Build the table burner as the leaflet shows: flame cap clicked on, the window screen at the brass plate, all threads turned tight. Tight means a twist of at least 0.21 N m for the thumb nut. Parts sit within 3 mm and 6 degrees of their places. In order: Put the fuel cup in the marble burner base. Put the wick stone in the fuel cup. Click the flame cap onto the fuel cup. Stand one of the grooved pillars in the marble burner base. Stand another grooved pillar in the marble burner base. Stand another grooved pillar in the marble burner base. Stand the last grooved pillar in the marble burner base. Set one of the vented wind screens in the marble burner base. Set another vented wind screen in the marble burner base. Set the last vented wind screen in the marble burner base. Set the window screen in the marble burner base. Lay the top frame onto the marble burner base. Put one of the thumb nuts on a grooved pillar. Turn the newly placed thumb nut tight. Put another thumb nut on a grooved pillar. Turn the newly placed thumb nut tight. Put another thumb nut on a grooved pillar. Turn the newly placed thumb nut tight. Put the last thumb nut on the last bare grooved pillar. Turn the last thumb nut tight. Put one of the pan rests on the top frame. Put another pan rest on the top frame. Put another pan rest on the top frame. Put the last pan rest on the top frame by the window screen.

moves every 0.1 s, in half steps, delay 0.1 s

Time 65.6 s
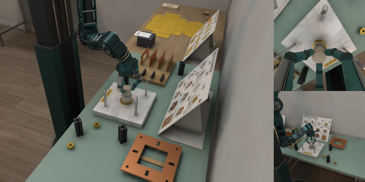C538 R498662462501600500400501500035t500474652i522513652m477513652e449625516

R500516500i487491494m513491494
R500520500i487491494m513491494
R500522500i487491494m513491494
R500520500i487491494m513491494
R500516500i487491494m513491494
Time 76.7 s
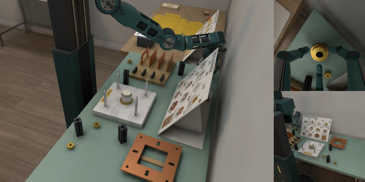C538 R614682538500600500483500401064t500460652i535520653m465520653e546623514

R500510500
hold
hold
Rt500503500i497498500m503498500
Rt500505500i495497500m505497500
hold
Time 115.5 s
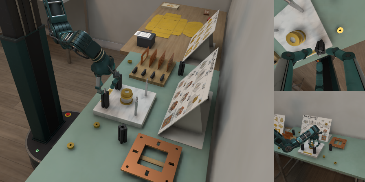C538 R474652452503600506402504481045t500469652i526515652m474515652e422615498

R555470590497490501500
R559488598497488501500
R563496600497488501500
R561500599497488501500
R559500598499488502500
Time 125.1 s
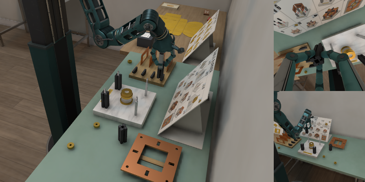C538 R537639478504600509404506471022t500478651i512507650m481511651e471617499

R436474406504508500500t499519490i495497498m519479485
R437474404503508499500t499519490i496497498m519478485
R437474404502508501500t499519490m519478485
R436474406503506502500t499519490i496497498m519478485
R441484414504506500500t499519490m519478485
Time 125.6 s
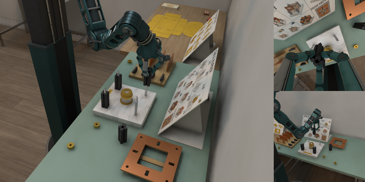C538 R518632450505599512402507479022t500478651i512507650m481511651e467614485

R449504426t499519490m519478485
R465522450502502501500t499519490i496497498m519478485
R485530479t499519490i497497498m519478485
R498524496t499519490i497497499m519478485
R501512503t499519490m519478485
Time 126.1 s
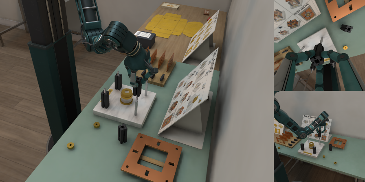C538 R508635436505599515402507482022t500478651i513507650m481511651e463611476

Rt499519490m519478485
Rt499519490i496497498m519478485
Rt499519490i496497498m519478485
R502500501494502501500t499519490i497497498m519478485
R502502504488502504500t499519490i497497498m519478485
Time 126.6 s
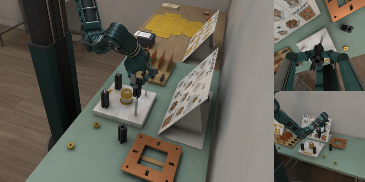C538 R509636437505599514402507482022t500478651i513507650m481511651e462612477

R502504504487500506500t499519491m519478485
R501508503t499519491m519478485
R500510500499500502500t499519491m519478485
R500512500t499519490i497497499m519478485
R500512500t499520490i497497499m519478485
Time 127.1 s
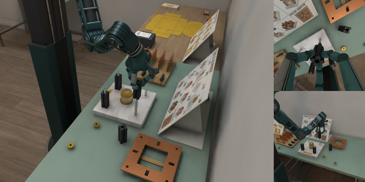C538 R509638437501600508402503482022t500478651i513507650m481511651e463613480

R500512500t499520490i497497499m519478485
R500510500t499519491i497497499m519478485
R500510500t499519490i497497498m519478485
R500510500t499519490i497497498m519478485
R500510500t499520490i497497498m519478485
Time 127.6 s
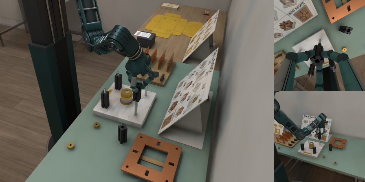C538 R509642437501600508402503482022t500478651i513507651m481511651e462614481

R499510502t499520491i497497499m519478485
R499512502t499519491i497497499m519478485
R500512500t499519491i497497499m519478485
R500508500t499520490i497497498m519478485
R500504500t499520490i497497498m519478485
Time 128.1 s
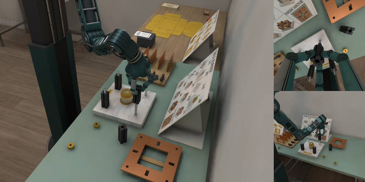C538 R509645437501600508402503482022t500478651i513507651m481511651e462614482

Rt499520490i497497498m519478485
Rt499520490i497497498m519478485
Rt499520490i497497498m519478485
R500500500t499520490i497497498m519478485
R500508500t499520490i497497499m519478485
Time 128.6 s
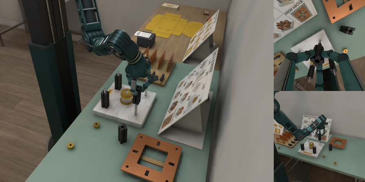C538 R509645437501600508402503482022t500478651i513507650m481511651e461615482

R499518502t499520490i497497499m519478485
R499526502t499520490i497497499m519478485
R500530500t499520490i497497498m519478485
R500534500t499520490i497497498m519478485
R500536500t499520490i497497498m519478485
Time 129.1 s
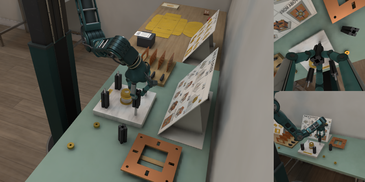C538 R509651437501600508402503482022t500478651i513507651m481511651e461615484

R500538500t499520490i497497498m519478485
R500536500t499520490i497497498m519478485
R499534502t499520490i497497498m519478485
R499530502t499520490i497497499m519478485
R500524500t499520490i497497499m519478485
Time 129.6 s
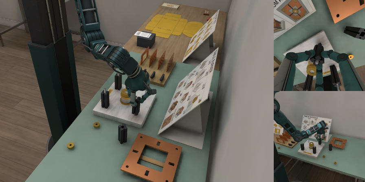C538 R509661437501600508402503482022t500478651i513507650m481511651e459617486

R500516500t499520490i497497499m519478485
Rt499520490i497497498m519478485
Rt499520490i497497498m519478485
Rt499520490i497497498m519478485
Rt499520490i498497498m519478485
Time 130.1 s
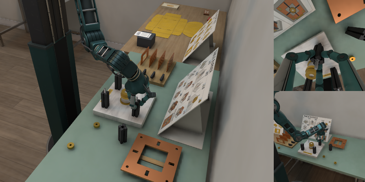C538 R509664437501600508402503482022t500478651i513507651m481511651e459617487

R500500500t499512495i498498499m512486492
Rt500502499i500499500m502497499
Rt500499500i501500500m499500500
Rt500499500i501501500m499501500
Rt500498500i502501500m499501500
Ri503502500m499501499
Rt500497499i503502500m498501499
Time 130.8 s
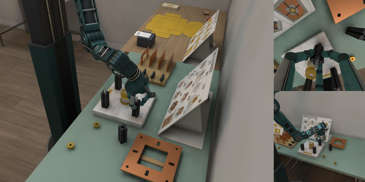C538 R509664437502600508402503482027t500475652i514508651m478512652e459617486

Rm498501499
Rt500499500m498501500
Ri506504501m499500501
R500492500t500500501i507504501
R500472500t500499501i506504502m500500501
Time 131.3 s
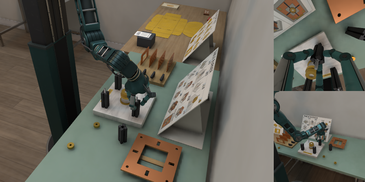C538 R509664437501600508402503482034t500473652i519511651m476514652e459617487

R498452499500502500500t500496501i506504501m497502501
R498440496500506500500
R490444478499518502500t500497500
R475462442497540505500i502501500
R463484411494560506500
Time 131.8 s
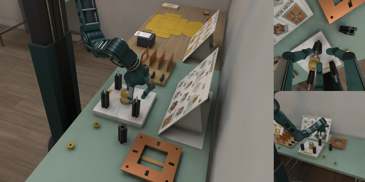C538 R507651433502600506400502492044t500469653i526515652m473515653e460616484

R457506398495574504500
R460524402493574503500
R465540420493558503500
R475544445493540503500
R488542474494520501500
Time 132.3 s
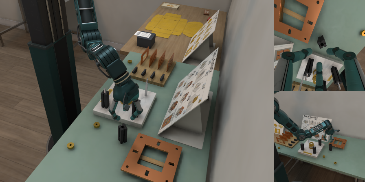C538 R497656409500600502412499548045t500469652i527516652m473515653e458613477

R497534493
hold
R502504501
hold
hold
R500508500
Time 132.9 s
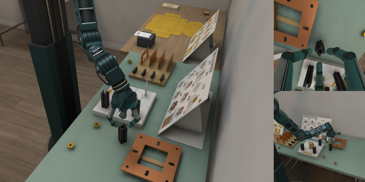C538 R497662407500600500415500553045t500469652i527516652m473515653e458613478

R500516500500502500500
R500524500
R502526501
R502528501
R500528500
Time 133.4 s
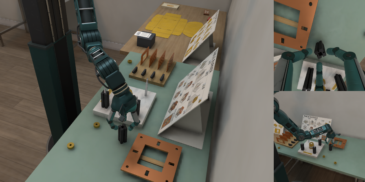C538 R497666407500600500416500554045t500469652i527516652m473515653e458613478

R500524500
R500518500
hold
R500502500
hold
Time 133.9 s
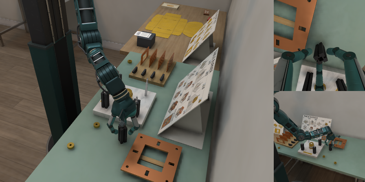C538 R497672407500600500416500554045t500469652i527516652m473515653e457613478

R500500500t500505500i496498500m505497500
hold
Rt500505500i496498500
Rt500505500i496498500m505497500
Rt500505500i496498500m505497500
Rt500505500i496498500m505497500
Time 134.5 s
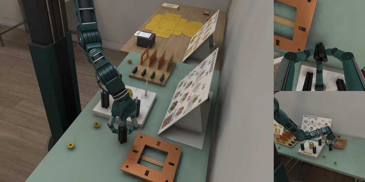C538 R497672407500600500416500554035t500475652i523513652m478513653e457613478

Rt500499500i499499500m501500499
Rt500507497i491495496m511494495
Rt500515493i482490491m519489489
Rt500521490i476486486m526485485
Rt500515494i484491492m518489491
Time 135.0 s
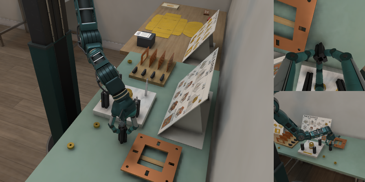C538 R497672407500600500416500554028t500477652i519511652m481511652e457613478

Ri490494495m517490491
R500486500i493495497m517489491
R500462500i492495496m517489490
R500448500m517488491
R500448500t500516493i490494495m518487490
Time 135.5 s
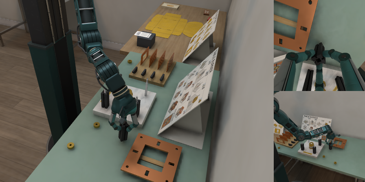C538 R497667407500600500416500554025t500477652i516509651m481511652e457613478

R500462500t500518492i488493494m520486488
R500482500t500519491i486491492m522484486
Rt500520490i485491491m523483485
Rm523483485
Ri486491492m523483485
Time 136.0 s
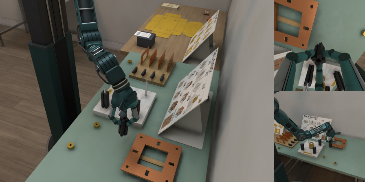C538 R497661407500600500416500554024t500477652i515509650m481511652e458613478

R501484503500498500500i486491492m523483485
R502458504500496500500i486491492m523482485
R508432514501490498500i486491492m523482485
R512414531503482499500t499520490i487491492m522482485
R519410552503476499500t499520490i487491492m522481485
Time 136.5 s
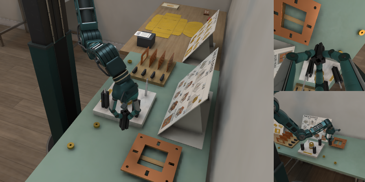C538 R498650409501600500413501549024t500478652i515509650m481511652e458612477

R528418572503472499500t499520490i487491493m522481485
R535436588506470499500t499520490i487491493m522481485
R538452599506466499500t499521490i487491493m522481485
R539466604504464498500t499520490i487492493m522480485
R541476605504464498500t499520490i487492493m522480485
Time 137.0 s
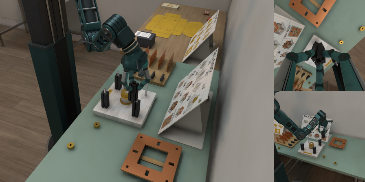C538 R506633431502600503403501523024t500478652i515509650m481511652e462613480

R541480605504466498500t499520490i488492493m522480484
R541480608504466498500t499520489i488492493m522480484
R541482608506468499500t499520489i488492493m522480484
R541488608504472498500t499520490i488492494m521480485
R537504596504476498500t499520491i489492494m521480485
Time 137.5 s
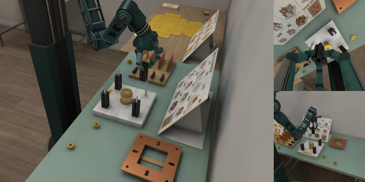C538 R517627459503600505400503493024t500478652i515509650m481511652e466616489

R528528576504482498500t499520491i489492494m521480485
R518540547503490499500t499520490i489492494m521480485
R509540520503496499500t499521490i489493494m521479484
R502528504t499521490i489493494m521479484
R498514499t499520490i490493495m521479485
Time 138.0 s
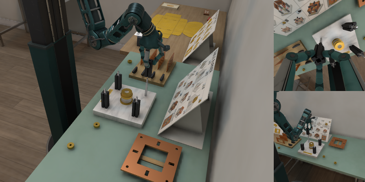C538 R522635473503600507402504482025t500478652i516509651m481511652e465620499

Rt499520490i490493495m520479485
Rt499520490i490493495m520479485
Rt499520490i490493495m520479485
Rt499520490i490493495m520479485
R501500498496500502500t499520490i491493495m520479485
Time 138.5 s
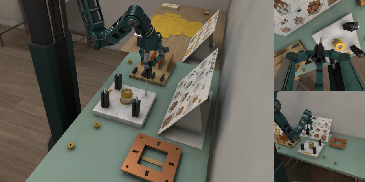C538 R522636473503600507402504482025t500478652i516509651m481511652e463620500

R501504498t499520490i491493495m520478485
R500508500499500502500t499520490i491493495m520478485
R499510502t499520490i491493495m520478485
R500510500t499520490i492494496m520478485
R500512500t499520490i492494496m520478485
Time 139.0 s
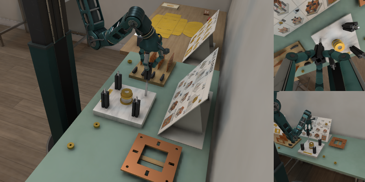C538 R522638473501600506402503482025t500478652i516509651m481511652e463620500

R500512500t499520490i492494496m520478485
R500510500t499520490i492494496m520478485
R500510500t499520490i492494496m520478485
R499510502t499520490i492494496m520478485
R499510502t499520490i493494496m520478485
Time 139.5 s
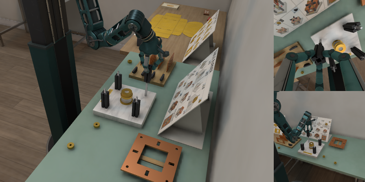C538 R522641473501600506402503482025t500478652i516509651m481511652e462621501

R500510500t499520490i493494496m520478485
R500512500t499520490i493494496m520478485
R500512500t499520490i493494496m520478485
R500510500t499520490i493494496m520478485
R500506500t499520490i493494496m520478485
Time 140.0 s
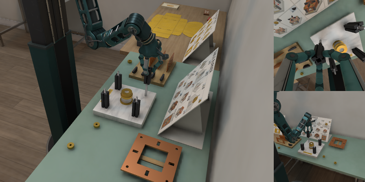C538 R522644473501600506402503482025t500478652i516509651m481511652e460621502

Rt499520490i493494496m520478485
Rt499520490i493494496m520478485
Rt499520490i493494496m520478485
Rt499520490i493494496m520478485
R500504500t499520490i493494496m520478485
R499512502t499520490i493494496m520478485
R499522502t499520490i493494496m520478485
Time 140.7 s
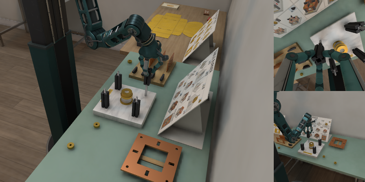C538 R522646473501600506402503482025t500478652i516509651m481511652e460622503

R500528500t499520490i493494497m520478485
R500532500t499520490i493494497m520478485
R500536500t499520490i493494497m520478485
R500538500t499520490i493493496m520478485
R500538500t499520490i493493496m520478485
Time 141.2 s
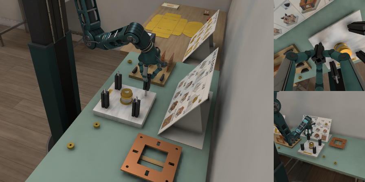C538 R522654473501600506402502482025t500478652i516509651m481511652e457622505

R499536502t499520490i493493496m520478485
R499532502t499520490i493493496m520478485
R500526500t499520490i493493496m520478485
R500522500t499520490i493493496m520478485
R500514500t499520490i494493496m520478485
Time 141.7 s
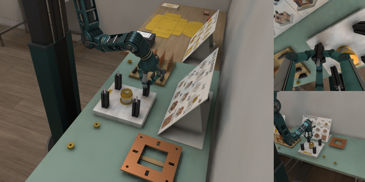C538 R522663473501600506402502482025t500478652i516509651m481511652e455623507

Rt499520490i494493496m520478485
Rt499520490i494493497m520478485
Rt499520490i494493497m520478485
Rt499519491i494494497m521483486
Rt499509496i497497498m509491495
Rt500499500i500500499m500500501
Rt500499500i501501500m499500500
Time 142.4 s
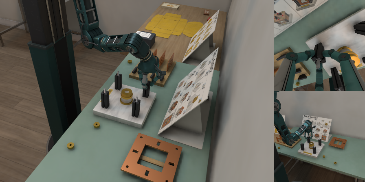C538 R522664473501600506402503482026t500477652i516509651m481511652e454623507

Rt500499500i502501500m499501500
Rt500499499i502501500m499501499
Rt500497499i503502500m498501499
Rm498501499
Rt500498500m498501500
R500484500t500500501i503502501
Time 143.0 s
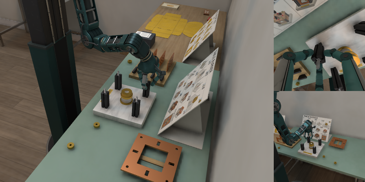C538 R522664473501600506402503482034t500473651i520511651m478513652e454623507

R500462500t500498501i502501502
R502442501500498500500t500503501i499499502m503498501
R503432507500492500500t500504501
R518432532498480499500t500505500i496498500m504498500
R533436565498468499500t500505500m504498500
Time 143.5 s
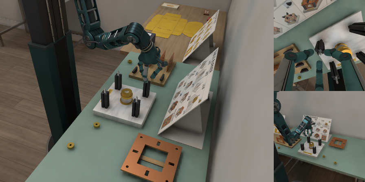C538 R522651474502600506403503478031t500475653i520512653m479512653e457623505

R547456591497454501500t500505498i493496497m506496497
R553484604498444499500t500501500i499500500m501499500
R557504609498438499500t500501500
R556512608498434499500
R556516608499428497500
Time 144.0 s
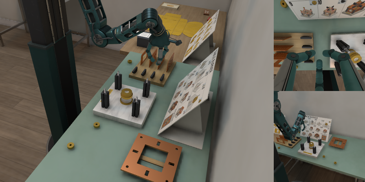C538 R536645500500600503424502435024t500479652i517510652m482510652e467620507

R556518608499428497500
R556518608499430497500
R557518609498432499500
R557518609500436500500
R556520608500442500500
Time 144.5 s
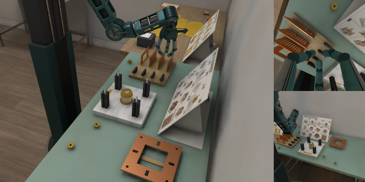C538 R550650529500600500479500402024t500479652i518510653m482510653e482615514

R550528597501454498500
R541538577501466498500
R524542548501480498500
R510540518501492498500
R502528501
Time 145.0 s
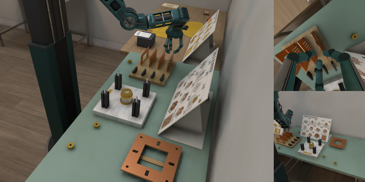C538 R560659550499600500512500401024t500479652i518510653m482510653e497604524

hold
hold
hold
R500508500
R500516500
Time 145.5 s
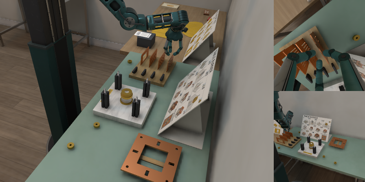C538 R561661549500600500512500401024t500479652i518510653m482510653e497604524

R499522497
R499524497
R498526499
R500526500
R500522500
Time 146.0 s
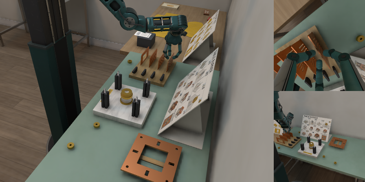C538 R560667549500600500512500401024t500479652i518510653m482510653e497604524

R500518500498500499500t500502500i497498500m503498500
R500510500t500505500i495497500m505497500
hold
Rt500505500i495497500m505497500
Rt500505500i495497500m505497500
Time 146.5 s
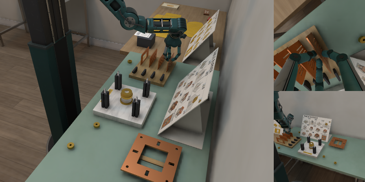C538 R560670549500600500512500401015t500484652i513508653m486508653e497604524

R500500500t500505500i495497500m505497500
Rt500505500i495497500m505497500
Rt500505500i499499499m505497499
Rt500505500m501500499
Rt500506500
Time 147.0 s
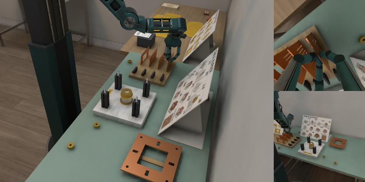C538 R560670549500600500512500401004t500490653i511506654m492505653e497604524

Rt500506496i489494494m509495495
Rt500517489i474485483m524486484
Rt500526479i463479467m535480469
Rt500529477i461478463m535480465
Rt500528479i462478464
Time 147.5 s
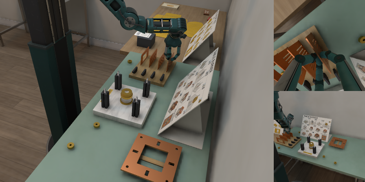C538 R560671549500600500512500401000t500494651i509505652m495503651e497604524

Rm534480466
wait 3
R500496500
R500492500
R500486500
R498482499
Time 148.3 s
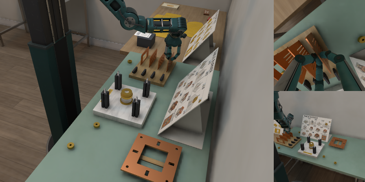C538 R561670549500600500512500401000t500494651i509505652m495503651e497604524

R498480499
R498478499
R498468496502502501500
R496458488500508500500
R484452462499522502500
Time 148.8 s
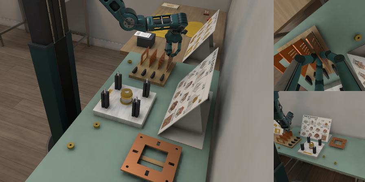C538 R560663548500600500511500401000t500494651i509505652m495503651e496605524

R473448434499534502500
R465450417500544500500
R462456410500552500500
R463460409500554500500
R466462411499552502500
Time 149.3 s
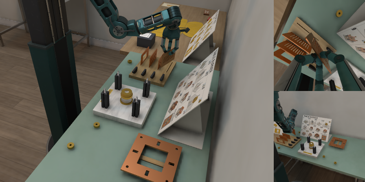C538 R552650529500600500473500404000t500494651i509505652m495503651e486612517

R468470419499544502500
R472482431499532502500
R480500452499520502500
R490514475500512500500
R496514491
